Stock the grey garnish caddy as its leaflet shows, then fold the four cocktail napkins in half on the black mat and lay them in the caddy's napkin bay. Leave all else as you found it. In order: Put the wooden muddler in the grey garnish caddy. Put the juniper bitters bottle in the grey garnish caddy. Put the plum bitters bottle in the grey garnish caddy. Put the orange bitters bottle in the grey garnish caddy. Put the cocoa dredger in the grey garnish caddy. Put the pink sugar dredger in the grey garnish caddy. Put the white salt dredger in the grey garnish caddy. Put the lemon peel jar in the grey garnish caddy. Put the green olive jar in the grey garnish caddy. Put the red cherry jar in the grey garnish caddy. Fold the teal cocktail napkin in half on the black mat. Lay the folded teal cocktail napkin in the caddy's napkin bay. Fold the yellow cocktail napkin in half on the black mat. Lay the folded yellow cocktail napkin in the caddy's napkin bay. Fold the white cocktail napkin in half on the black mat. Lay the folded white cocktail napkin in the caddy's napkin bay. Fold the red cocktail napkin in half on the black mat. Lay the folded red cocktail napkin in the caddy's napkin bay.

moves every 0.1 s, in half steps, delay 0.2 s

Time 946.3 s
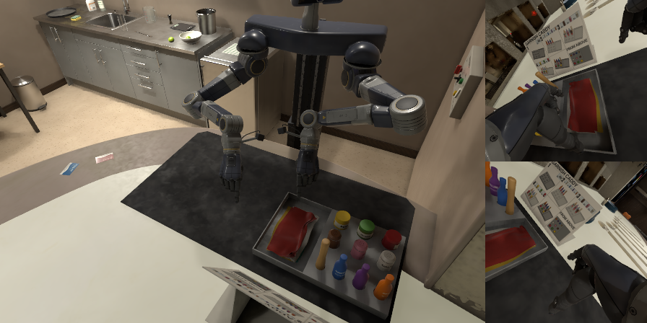C543 R489705438506600494489495401070t515488623i515601625m506544574r490540566l478540559e443673532 L547705441493600497514504599072t515513623i515394624m506456574r490460566l478461560e621628437

R463476578504516501500 L493476513502516500500
R465478577504516501500 L494478511502516498500
R468480571504514501500 L494480509502514498500
R473480566502512500500e499490561 L492480509500512500500
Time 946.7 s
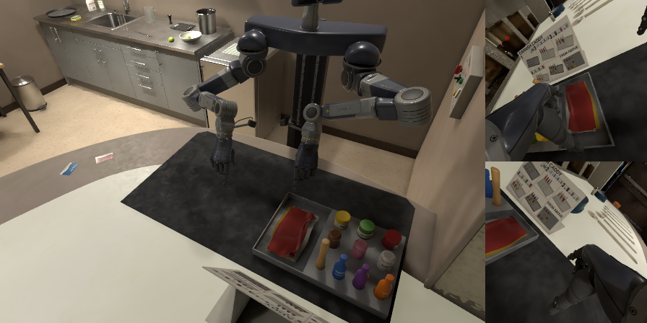C543 R480700455506600495476496403070t515488623i515601625m506544574r490540566l478540559e441674547 L545700444493600499527503596072t515513623i515394624m506456574r490460566l478461560e623623438

R479484559502510500500 L493484507500512500500
R483486550502508500500 L495486505500510498500
R489490535502506500500 L497490504500506500500
R494494521 L497494504
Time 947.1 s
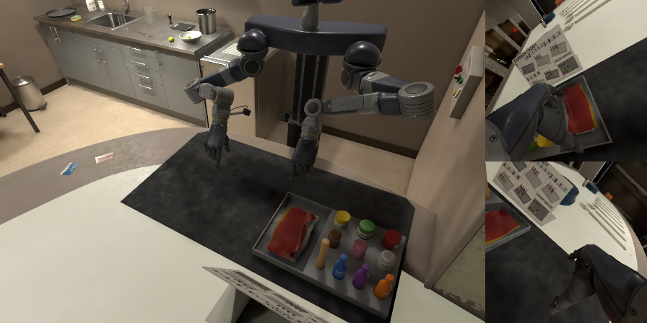C543 R475697467505600495468497405070t515488623i515601625m506544574r490540566l478540559e441673558 L544697445494600500535503594072t515513623i515394624m506456574r490460566l478461560e624621439

R498496510 L500496502500502500500
R499498504
hold
hold
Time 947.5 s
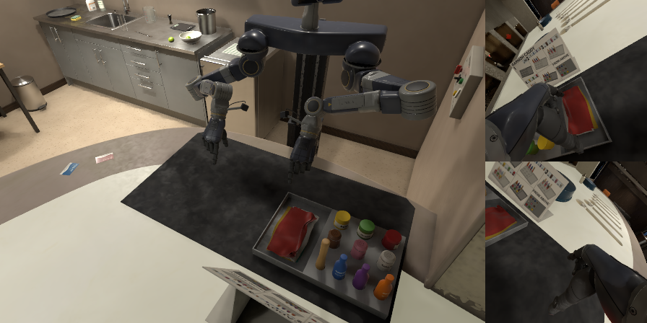C543 R473695472505600496466498406070t515488623i515601625m506544574r490540566l478540559e442673563 L543695446494600500538502592072t515513623i515394624m506456574r490460566l478461560e624620439

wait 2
R504500501 L504500503
R504500499
L504500501
hold
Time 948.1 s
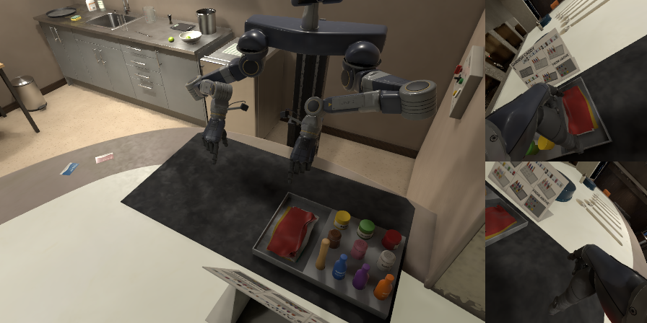C543 R473695472505600496466498406070t515488623i515601625m506544574r490540566l478540559e442673563 L543695446494600500538502592072t515513623i515394624m506456574r490460566l478461560e624620439

hold
hold
hold
hold
